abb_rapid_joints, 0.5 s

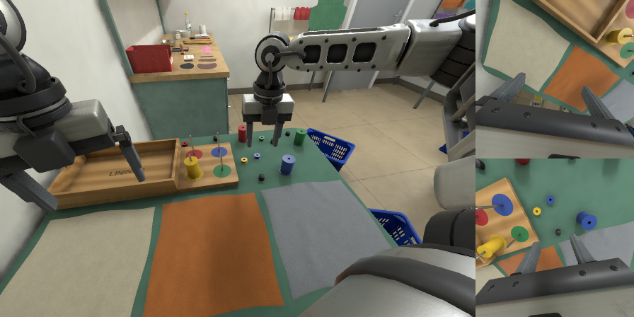R joints 118 59 -115 107 -77 84 70, 423 -277 125, 1 1 -100, -42 -91 -1, 59. L joints 150 13 -136 109 -34 61 -125, 370 70 195, 0 0 -100, 0 -100 0, 110. Torso joints 331. Base. Head -28 42. Camera 114 -39 411, 66 -35 -67, -47 -88 0
T_ROB_R: MoveAbsJ [117.6,58.9,-115.3,107.4,-77.1,84.2,69.6], vmax, fine, tool0;
T_ROB_R: g_MoveTo 58.7;
T_ROB_L: MoveAbsJ [149.5,13.0,-136.0,108.8,-34.3,60.7,-125.3], vmax, fine, tool0;
T_ROB_L: g_MoveTo 110.0;
Set_torso [330.9];
Set_base [0.0,0.0,0.0];
Set_head [-27.9,42.1];

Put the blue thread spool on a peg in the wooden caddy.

T_ROB_R: MoveAbsJ [116.5,72.8,-117.4,110.8,-83.7,85.4,60.6], vmax, fine, tool0;
T_ROB_R: g_MoveTo 63.7;
Set_head [-27.8,42.2];
